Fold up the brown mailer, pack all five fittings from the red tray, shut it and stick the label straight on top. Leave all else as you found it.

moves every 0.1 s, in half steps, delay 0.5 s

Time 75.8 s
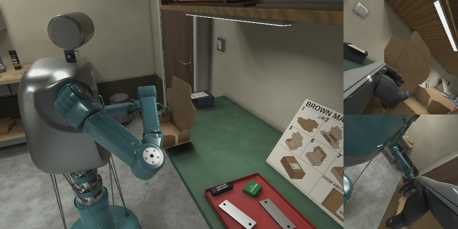C527 R465626483510599513464492593067t515506624i521587625m504590625e471612392 L474643533536514408409527468022t522466623i521430625m506428625e365643558

R609496433548492531500t500497500
R599526428537494524500
R576562429523496515500
R555590432
R544602434
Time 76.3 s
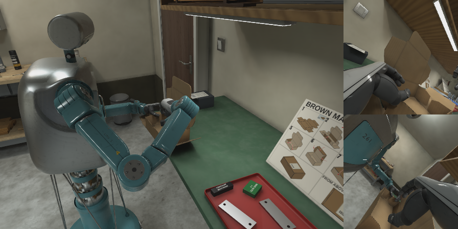C527 R491614469480581554466442574059t515510625i521583626m504585625e464613381 L474643533537515408409527468022t522466623i521430625m506428625e365643558

R541604438
R530606454
R517602477
R497582514
R480552544
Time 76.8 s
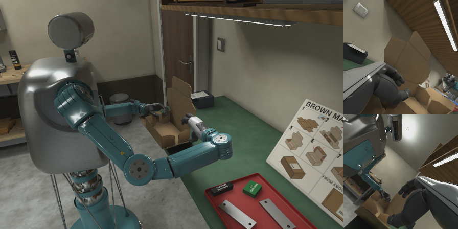C527 R508626453469566568472425560060t515509625i521584625m504585625e466616388 L474643533537515408409527468022t521466623i521430625m506428625e365643558

R478504549490498497500e474522482
R483464541485500495500
R484446538485500493500
R484446542485500493500
R484446549484500491500
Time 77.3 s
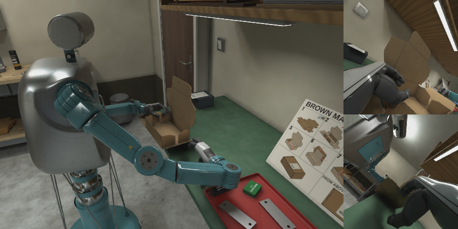C527 R512649449469566568472425560060t515509625i521584625m504584625e471617399 L475643533537515408409527468022t521466623i521430625m506428625e365643558

R482448554484500491500
R479456557485500493500
R478466560485500495500
R478474560487500494500
R478482560486500492500m501501500
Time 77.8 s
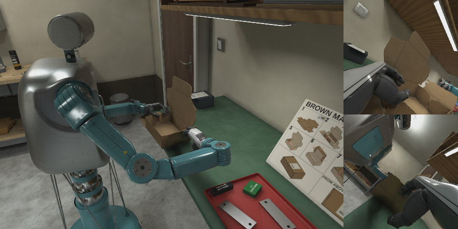C527 R507638460473577557467437570060t515509625i521584625m504584625e467618392 L475643533536515408409528468022t521466623i521430625m506428625e365643558

R478494560481500490500e518490519
R477504558477500490500e519486521
R486506537485500493500m500501500
R495504515
hold
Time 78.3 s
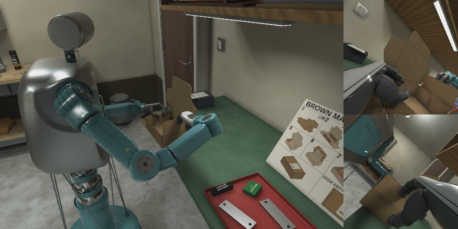C527 R502630473478585547464448577060t515509625i521584625m504584625e469616393 L475643533537515408409528468022t521466623i521430625m506428625e365643558

Ri500502501
Rm499501501
hold
Ri500503500
R501502502m500500499
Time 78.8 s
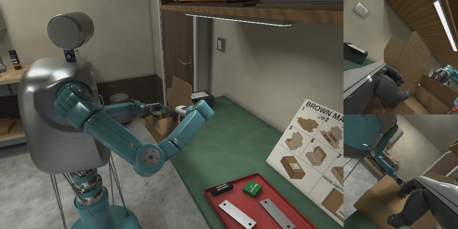C527 R499630482483592536461460583059t515509625i521583625m505584625e472614397 L475643533536515408409528468022t521466623i521430625m506428625e365643558

R500514511492500490500
R496532519482500481500
R496540517477502472500i499502500
R500540504475502469500
R503532497475504469500
R501522497477506468500
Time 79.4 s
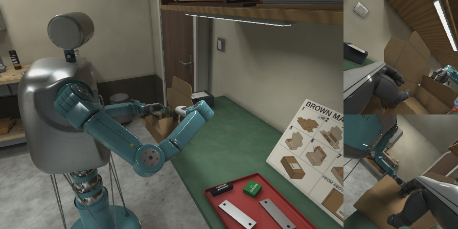C527 R499630482483592536461460583060t515509625i521583626m504585626e472614397 L475643533536515408409528468022t521466623i521430625m506428625e365643558

R499516498486504469500i500496500
R498514501498502473500i500494500 L498520494
R489514517512500470500i500493500
R479512536523500464500i500493500
R480508533519498471500
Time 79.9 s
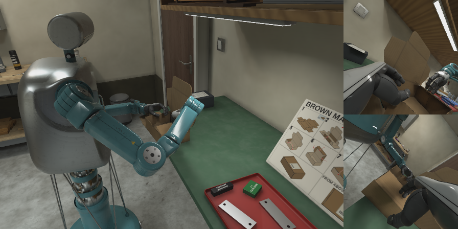C527 R499639484505598519456485589063t515509625i521589625m504585625e473613397 L474643533536515408409528468022t521466623i521430625m506428625e365643558

Ri501497500
R500502504i501499500
hold
R501502502500500500500i501500500
R499504503500502494500t500504500i500495500m500496501
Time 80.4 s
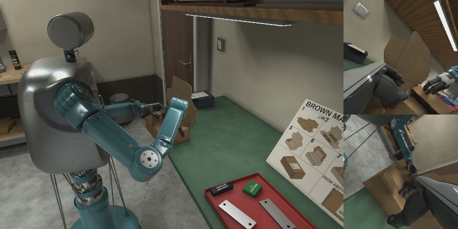C527 R497641488535591523455495589060t515509625i520583625m504585625e468617393 L475643532536515408409527468023t521466623i521430625m506428625e365643558

R495510510499504481500m500495500
R495520510501506470500t500504500i500495500m500495500
R497532503509504467500t500504500i500495500m500495500
R500540494512502470500t500504500i500495500m500495500
R502538489511500472500t500504500i500501500m500495500
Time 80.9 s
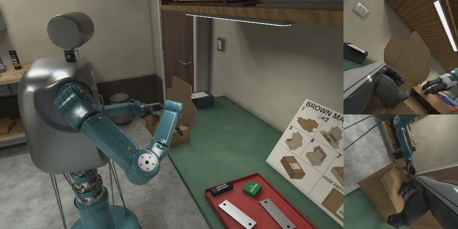C527 R496641489538589525455494589059t515509625i521581625m504585625e468617393 L475643532537515408409527468023t521467623i521430625m506428625e365643558

R502532489509500479500t500504500i500502500m500495500
R505524490505500490500t500504500m500495500
R507518489500500496500t500505500m500495500
R507510491t500505500i501500500m500495500
R505506492t500505500m500498500
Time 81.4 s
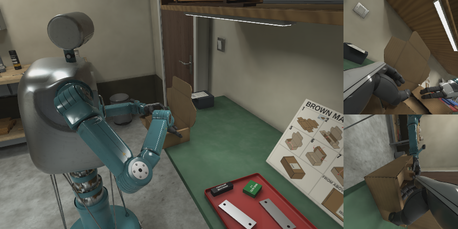C527 R496648490561573529457500590044t515516625i521575625m504576625e459623388 L475643533537515408409527468023t521467623i521430625m506428625e365643558

R506502493t500505500m500501500
R506502493t500505500m500501500
R506500493t500505500
Rt500505500i499500500
R504500499t499505500
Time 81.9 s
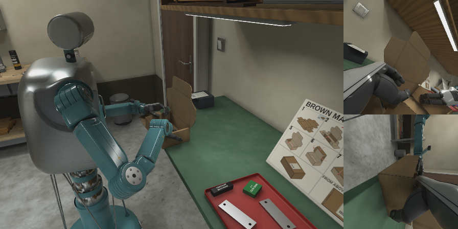C527 R497651488565569531457500590037t515522625i521577625m504570625e456623385 L474643533537515408409527468023t521467623i521430625m506428625e365643558

hold
Rt500504499
Rt500504499i501500500
Rt500504500
Rt500502500
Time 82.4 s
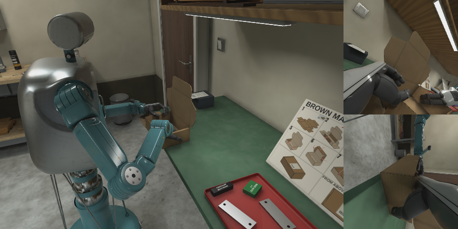C527 R498651486565569531457500590031t516529625i521579625m504573626e456622383 L474643533537515408409527468023t521467623i521430625m506428625e365643558

Rt500503499i500496500m500496499 L498516494498500501500t494510502m499501500
Rt502518493i499485498m500491497 L497494493500502500500t494515502i500495500m499497500
Rt504531485i499476495m500486495 L498470490506506500500t494522502i500487500m499489500
Rt505533482i499477494m501486495 L500460489523514493500t496524501i500483500m498483500
Rt503520490i500487496m501488496 L502464489540526487500i500486500
Rt502514493i500491497m500490497 L501474487550532485500
Rt502518491i500489497m500489497 L503476484554534486500
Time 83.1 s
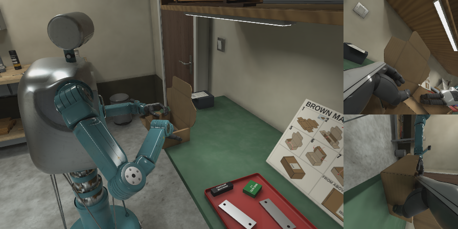C527 R498651486565569531457500590025t515535624i521578625m504572626e456622383 L474643532536515408409528469024t521468623i521430625m506428625e365643559

Rt503522488i499486496m500488496 L500476483556536485500
Rt503524486i499485495m500487495 L499478481556536485500
Rt504526485i499484494m500485494 L499478481556534485500t500501500
Ri500484494m501485495 L501482480556534485500
L506492476556536485500
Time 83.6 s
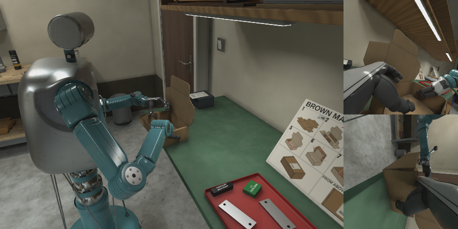C527 R498651486565569531457500590004t516546620i521565623m504566624e457622383 L474636529523537410408539493068t515494625i522411626m504411625e370638570

Ri500483494 L513506473556536485500
L519514471554534486500
L520518473554534486500
Rt501521489i499488496m500488495 L519520471556534485500
Rt500517493i499491497m500490496 L517526472554534486500
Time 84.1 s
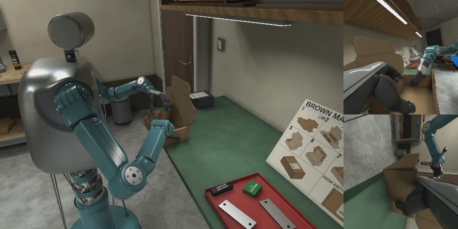C527 R498651486565569531457500590003t516546621i521565624m504564624e457622383 L473632525504579439421540547070t515496625i522411626m504411625e390627583

L514548475544528487500
Rt501521490i499488496m500488495 L509574484531520492500
Rt502524486i499486495m500487494 L503584492518510495500
Rt503527484i499483494m500485494 L501578497
Rm500485493 L500560500
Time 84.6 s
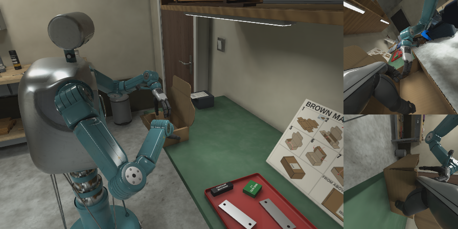C527 R498651486565569531457500590003t516546621i521564624m505564625e456622383 L478637520504599485446515583071t515496625i522411626m504411625e410619581

Rt503528484i500482493m501484493 L500542500
Rm501484493 L498526501
Li499499500
Lt500498500i499498500
Lt500497500
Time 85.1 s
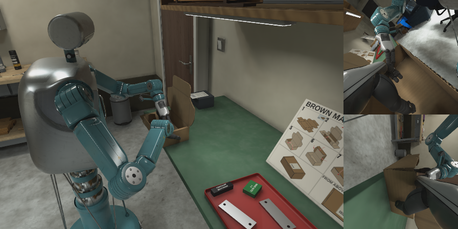C527 R498651486565569531457500590003t516546621i521565624m504564625e456622383 L480654518508600504457500590071t515496625i522411626m504411625e411622577

Li499497500
R498502505500502500500t501522489i499486495m500488495 L500526504t500496500
R492508512500506500500t500515493i499491497m500490496 Li499497500
R490514514500508500500t499511495i499495498m500492497 Li499496500
R493520511501504502500t499509496i500498499 Lt501495500
R497524510t500509497i500502500m500495498 Lt501494500i500495500
R499526509t503509497i500504501m500497499
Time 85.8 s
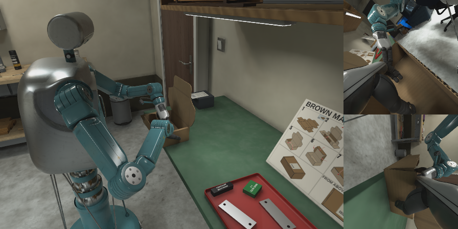C527 R498652486565570530457500590003t516546622i522564624m504564625e456622384 L480656517509600503457501590071t515498624i521412625m504411625e410623577

R500530506i500501501m500499500 Lt501494501
R500532504i500500501 Lt501494501i500495500
R501532504t505511497m500501500
R501532504t505511497i500501500 Lt501494501
Rt505510497 Lt502494501
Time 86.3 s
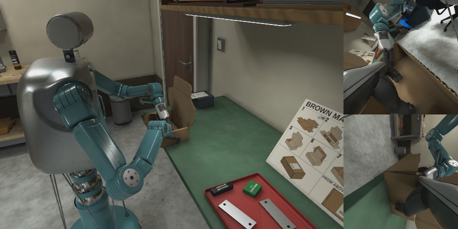C527 R497653487567569528461500592006t512541623i521562623m504560624e454625385 L480656517509600503458501591071t514498624i521412625m504411625e410623577

hold
Lt502493501
Lt502493500i500495500
hold
Ri500501500
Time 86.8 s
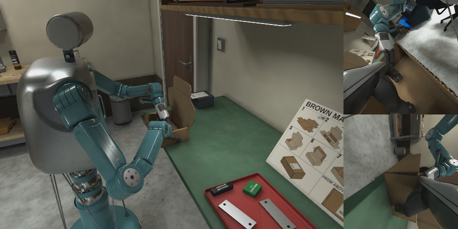C527 R496654488565570528461499592009t511538624i521564624m504561624e455625386 L480656517509600503457501590071t515497624i521411625m504411625e410623577

hold
R503520503t505506498i500503500m500503501
R503506503t505492501i500509501m500512502
R503496503t504477501i500516502m500519502
R503488501t503474500i500515501m500519500 Lt502493501
R502474499497500503500t501480499
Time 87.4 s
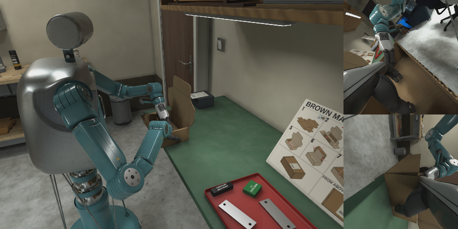C527 R496654488565571528461499592011t510537624i521565624m504561624e455625386 L480656517509600503457501590070t515496624i521411625m504411625e410623577

R499458496492500518500
R497440499487500533500m500502500
R494426500482500543500t500499500
R492424507480500548500
R495430515480500548500
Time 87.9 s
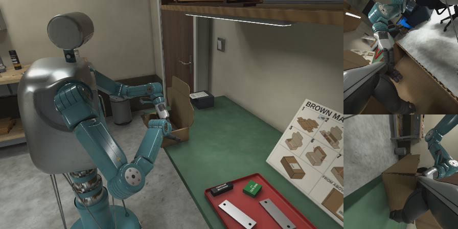C527 R496652488565571528460500592051t515515625i521582626m504581625e455625386 L480656517509600503457501591070t515496624i522410625m504411625e410623577

R496442517482500543500 Lt501493500i499495500
R497456514485500534500
R499472509491500521500
hold
R503500501 Li499496500
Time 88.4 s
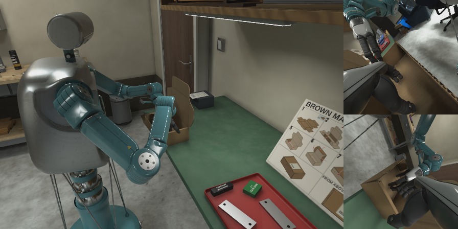C527 R493634489535593515461500592060t515509624i521584625m504584625e472614397 L480656517509600503458501591070t515496625i522411625m504411625e410622577

hold
hold
hold
Lt501493501
R506504500
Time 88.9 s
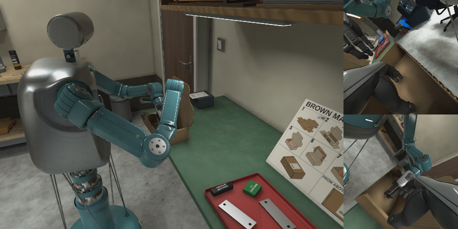C527 R491627490519598508461500592060t515509624i521584625m504584625e477610404 L480656517509600503458501591070t515496624i521410626m504411625e410622577

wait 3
Rt500497500i500503500m500503500 L500494500t500495500i499500500m500503500
Rt500495500i500505500m500505500 L500458500i500503500m500505500
Ri500505500 L502412499i500503500
L493390509497500499500i500503500
L473406542490498497500t500501500i500499500
L454436577483498494500t500486499i500508500m500505499
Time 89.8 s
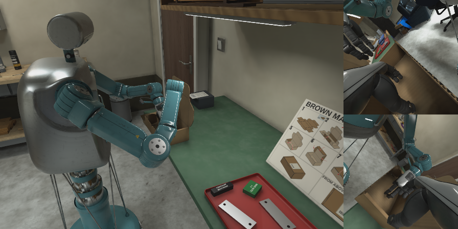C527 R492628490520598508461500592060t515509624i521584625m504584625e477610404 L480656517509600503458501591069t515495625i521410626m504411625e410622577

L440460600479498491500t500500499i500501500m501500500
R497504503499500503500 L433470607477496490500t500496500i500503500m500501500
R493514520498500505500 L432476609475496490500t500507500i500499499m500497500
R488526541497500510500 L432480609475496490500
R480542561494500513500 L432498607472496487500i500499500
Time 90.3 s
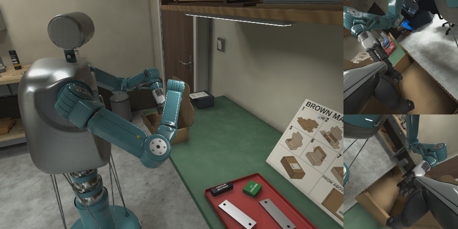C527 R492628490519598508461500592069t515505624i521589625m504589625e477610404 L475634525511599498457507590058t515488625i521414626m504417625e408615586

R476558567494500513500 L429520602467496487500
R481578552495500510500 L429552589465496486500
R490592530498502507500 L433578577464494484500
R495590510 L436596567461494483500
R499578503500500500500 L436602563461494483500
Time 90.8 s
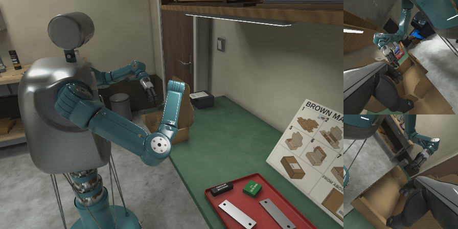C527 R489633498513599506461500592069t515504624i521589625m504589625e477612411 L458628552522595476456531584060t515490624i521416625m504415625e373609600

R500558500 L440608557464494484500
R500540500 L449610547469494486500
R501528497 L471610526477496491500
L495606508488498496500e552540478
L509586496
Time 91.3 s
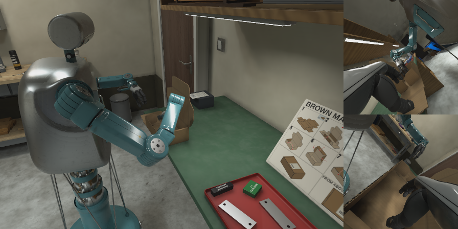C527 R486652505507600504461499592069t515504624i521589625m504589625e473619417 L443643569535580451459560568061t515491624i521415626m504415625e353613594

Ri500503500 L511562494
Rt500502501 L507534495
hold
Ri500504500
L503502501
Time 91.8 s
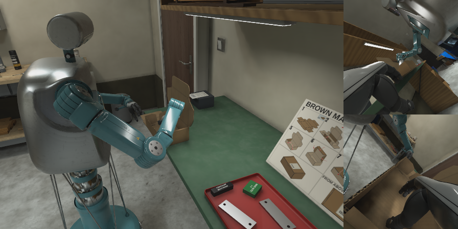C527 R486656506508600505461499592070t515503624i521587625m504589625e471621417 L435671576545563437464577552061t515491624i521415626m504415625e360629582

Rt500502500
Ri500505500
L508502493
L518502480
Ri500505500 L525502471
L525502471
Rt500502501 L520488480
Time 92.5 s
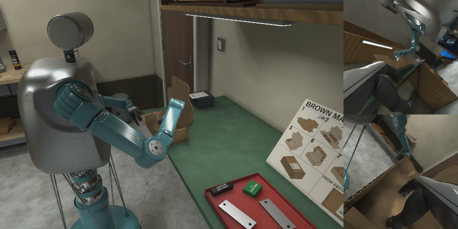C527 R486656506508600504461499592070t515504625i521588625m504589625e472621417 L436675575544564437463577553061t515491624i521415626m504415625e362630581

Ri500506500 L513464489501502502500
L506442498503504503500
L505432502506506504500e474472527
L509428501506506504500m500500501e480468531
L512428493506508504500e488470530
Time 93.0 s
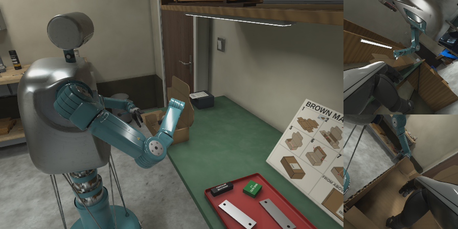C527 R486656506508600504461499592069t515504624i521588625m504589625e472621417 L440675570544564437463577553061t515491624i521415626m504415625e363632579

L518428487506508504500e495472527
Rt500502500i500507500 L523430481508508505500
L521448481506506504500
L511474489503504503500
L506494498m500499499
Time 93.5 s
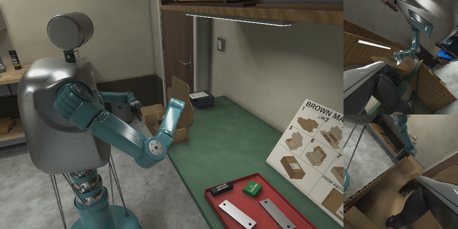C527 R486656506508600504461499592069t515504625i521588626m504589625e472621417 L442661568540568438463573557060t515491624i521415626m504416625e357627584

Ri500507499
Rt499501500
hold
Lm500498500
Ri500504499 L503502503
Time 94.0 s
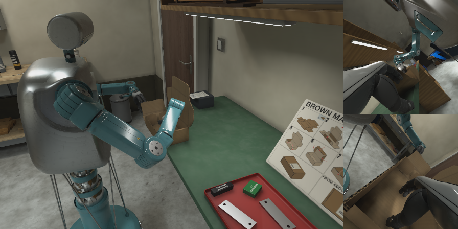C527 R486656505508600504461499592069t515505625i521589626m504589625e472621417 L445647564533573441464568564060t515491624i521415626m504416626e358621589

hold
Ri500503499
Rt499502500i500503500 L504500500
Ri500502500
Lm500499501
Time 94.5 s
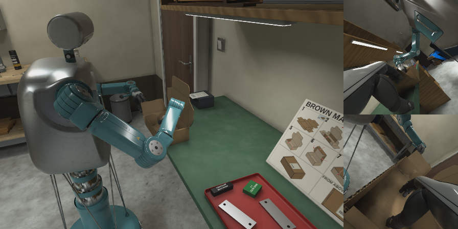C527 R486656506508600504461499592071t515504624i521591625m504589625e472621417 L445647564533573440464568564060t515491624i521415626m504416625e358621589

L506496500500502500500
Ri500501501 L524472491505512502500
L546448480510522505500
Ri500501501 L553440469514518508500
L552446461515506507500
Ri501500500 L549456454515500507500
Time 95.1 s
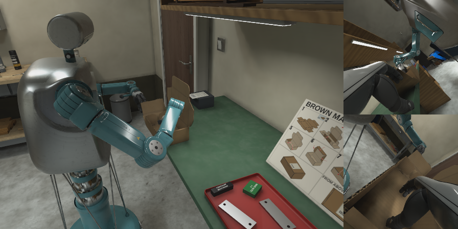C527 R486656506508600504461500592071t515504624i521591625m504589625e472621417 L446646565533573440465568564061t515491624i521415626m504415626e358621589

Ri501500500 L548464452515500507500m500499499
L547476450515500505500
Rt499503500 L545484449515500505500
Ri500499500 L542496448518500508500
L541504450523498510500
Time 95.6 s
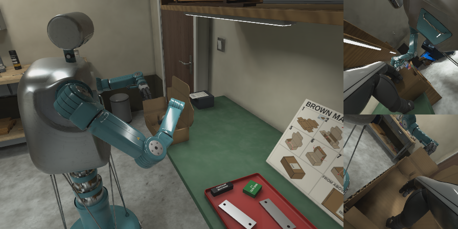C527 R486656506508600504461499592071t515504624i521591626m504589625e472621417 L456634557523580445469559574061t515491624i521415626m504416626e370618594

Rt499504501 L527508469517498506500m499500500
L513504489
Ri500498500
Ri500498501 Li500498500m500501501
Rt500505501
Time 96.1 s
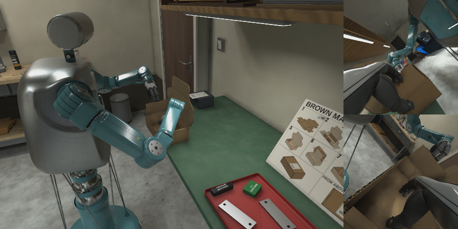C527 R486656506508600504461499592071t515503624i521591625m504589625e472621417 L468630543516591461465542583061t515491624i521416626m504415625e387616594

L507512497507500502500
L517530489522500500500i500497500m501500500
Rt500505500i500498500m500499500 L522542490532500501500
Rt500512500i500493500m500496500 L519542499538498498500
Rt501520499i500488500m500494500 L515534507541496495500
Rt501521499i500486500 L514524508541494495500
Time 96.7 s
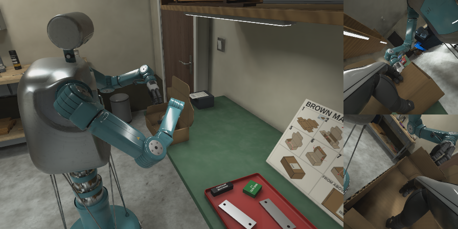C527 R486656506508600504461499592071t515503625i521590626m504589625e472621417 L469630542516592464464539585060t515491624i521417626m504416626e390616593

Rt501516500i500489500m500499500 L510518505534494494500i500502500
Rt501510500i500492500m500502500 L505514502523496487500i500503500
Rt501506500i500495500m500503500 L506514487516500475500i500504500
Rt501504500i500497500m500503500 L513512465512502459500
Rt501503500i500498500 L514508458509502462500i500503500
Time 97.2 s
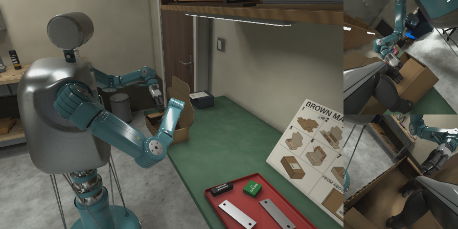C527 R486656506508600504461499592069t515504624i521591625m504585625e472621417 L472639542517598489464516592062t515491624i521413625m504416626e394615593

Rt501502500i500499500m500502500 L508504476505502479500
Rt501501500
Ri500500501
Rt500500501
L504504499502500499500t500497500i500503500m500503500
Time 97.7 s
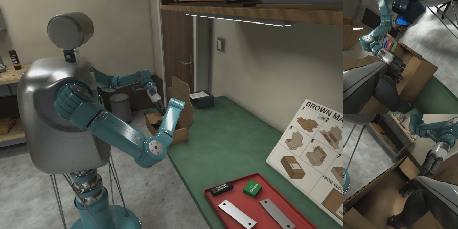C527 R486656506508600504461499592065t515506624i521588625m504586625e472621417 L475641540536593510463504593060t515491624i521416625m505416626e393616593

Rm500501500 L505510492512496491500t500495500i500505500m500505500
L508516486521494481500t500495500i500505500m500505500
Ri500502500 L503528492520494473500t500495500i500505500m500505500
Rt501499500 L499540503515498471500t500496500i500505500m500505500
L495542508511500472500t500501500i500505500m500505500
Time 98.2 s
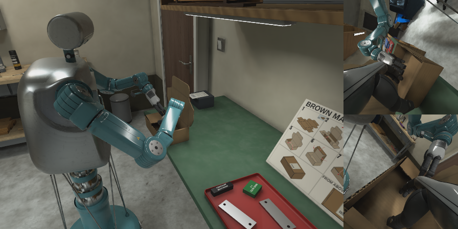C527 R486656506508600504461499592067t515506624i521587625m504588625e472621417 L476641537544589512464506593060t515491624i521417625m505416626e391618592

L495536510510500477500i500499500m500505500
L495528510508500486500m500505500
L498520511m500505500
L499514513m500506500
L499508513t500499500m500501500
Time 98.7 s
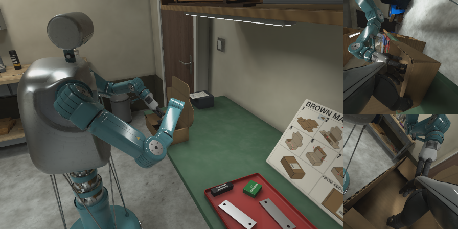C527 R486656506508600504461499592067t515506625i520587625m504589625e472621417 L477646536558578524461500592047t515485624i521423625m505423626e386622589

L500504511t501483498i500510499m500505498
L501502508t502468493i500519496m500511496
L501502508t503460487i500526493m500515494
L501502508t503473490
L500502506t503474489i499523493m500515496
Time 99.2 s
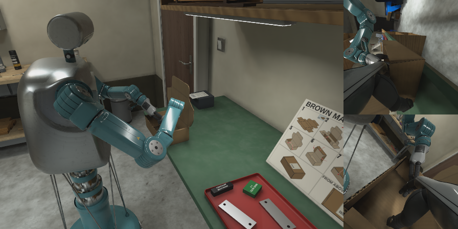C527 R486656506508600504461499592067t515506624i521587625m504589625e472621417 L475651538566569528461500592047t515487624i521422625m505430626e378624589

Lm500516495
Lt503473488i499524492m501517495
Lt503471486i500524491m501517494
Lt503471486i500520492m501516494
hold
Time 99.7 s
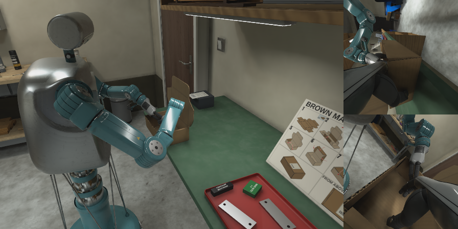C527 R486656506508600504461499592067t515506624i521587625m504589625e472621417 L475651539566569528461500592016t517465621i521432624m504436624e377623590

Lt503471486i499516494m500515494
L502502499
Lt504470484i501517493m501516493
hold
hold
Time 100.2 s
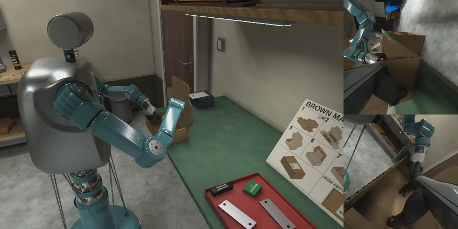C527 R486656506508600504461499592067t515506624i521587625m504589625e472621417 L475651540566569528461500592003t516462621i520443622m505443624e377623590

hold
L504510499t503472486i496514494m503514493
L503516497t502479490i495509496m502512494
L503522497t501485494i496504498m501509496
L504526499t501491497i498500500m500507497
